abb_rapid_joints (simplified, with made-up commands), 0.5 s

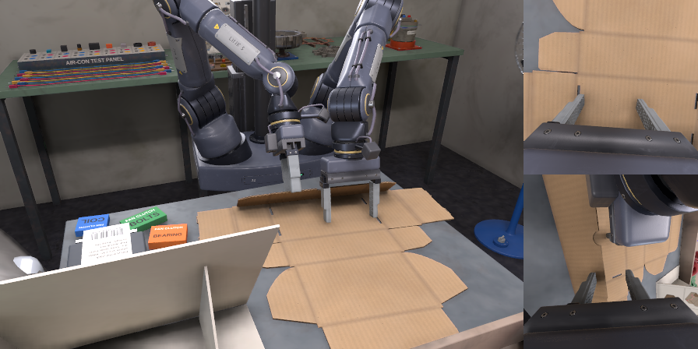R joints -23 27 8 105 -59 42 -20, 515 -63 69, 53 -2 -85, 85 -4 53, 50. L joints -20 42 3 85 -35 49 38, 563 51 17, 28 -2 -96, -5 -100 0, 90. Torso joints 380. Base. Camera 1225 -289 495, -86 20 -47, 23 97 -1
T_ROB_R: MoveAbsJ [-22.7,27.5,7.7,105.5,-59.0,42.3,-20.5], v10, fine, tool0;
T_ROB_R: g_MoveTo 50.4;
T_ROB_L: MoveAbsJ [-20.3,42.1,2.9,85.2,-34.5,49.1,38.3], v10, fine, tool0;
T_ROB_L: g_MoveTo 89.9;
Set_torso [380.3];
Set_base [0.0,0.0,0.0];

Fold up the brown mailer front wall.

T_ROB_R: MoveAbsJ [-21.5,33.4,5.3,105.2,-61.9,37.9,-17.4], v80, fine, tool0;
T_ROB_R: g_MoveTo 15.9;
T_ROB_L: MoveAbsJ [-19.2,43.9,3.0,85.7,-34.3,47.9,37.4], v30, fine, tool0;
T_ROB_L: g_MoveTo 90.0;
Set_torso [378.9];
Set_base [-0.5,-0.1,0.0];
